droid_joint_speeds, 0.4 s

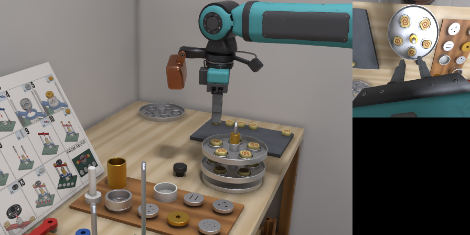R joints 31 -1 95 0 86 -25, 564 -302 158, 0 0 -100, 10 99 0, 32. Camera 623 743 536, 3 -94 -35, -100 -4 2

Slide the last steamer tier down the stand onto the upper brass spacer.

[0.14, 0.37, -0.36, 0.00, 0.00, -0.50, 0.71]
